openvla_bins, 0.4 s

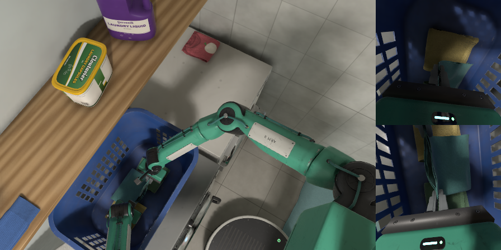R -172 247 1333, -22 55 81, -86 -49 10, 4. L -245 370 1286, -1 23 97, -86 -50 11, 4. Base. Camera 1403, -2 -36 -93

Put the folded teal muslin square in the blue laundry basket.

133 134 136 125 134 126 2 131 133 137 124 133 126 1 128 128 128
